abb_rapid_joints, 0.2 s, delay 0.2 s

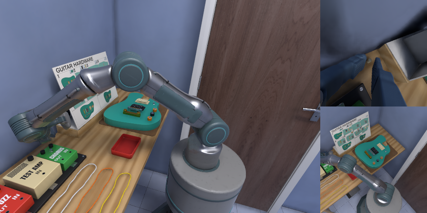R joints -33 49 78 -54 64 -83, 693 210 47, 43 -59 -68, -62 -74 25, 19. Torso joints 98. Base. Camera 58 655 575, 26 -84 -47, -94 -34 9
MoveAbsJ [-32.6,48.8,77.6,-54.5,63.7,-83.1], vmax, fine, tool0;
g_MoveTo 18.6;
Set_torso [98.5];
Set_base [0.0,0.0,0.0];

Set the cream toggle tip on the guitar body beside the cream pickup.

MoveAbsJ [-31.5,49.7,77.4,-55.2,62.5,-82.9], vmax, fine, tool0;
